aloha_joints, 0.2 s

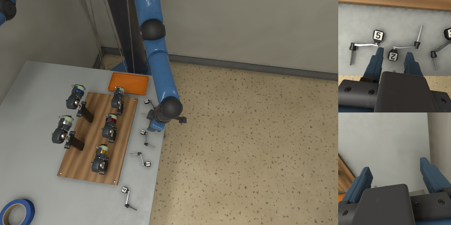R joints 0 49 65 0 -114 0, 683 -216 234, 0 0 -100, 0 -100 0, 94. L joints 27 31 59 19 -101 -116, 555 380 42, -2 -36 -93, -100 2 2, 42. Torso joints 730. Camera 832 519 813, -41 -10 -91, -25 97 1
[0.472, 0.549, 1.033, 0.324, -1.764, -2.026, 0.45, 0.000, 0.852, 1.135, 0.000, -1.987, 0.000, 1.00, 0.730]

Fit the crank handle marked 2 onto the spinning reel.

[0.462, 0.562, 0.967, 0.297, -1.718, -2.078, 0.45, 0.000, 0.852, 1.135, 0.000, -1.987, 0.000, 1.00, 0.730]
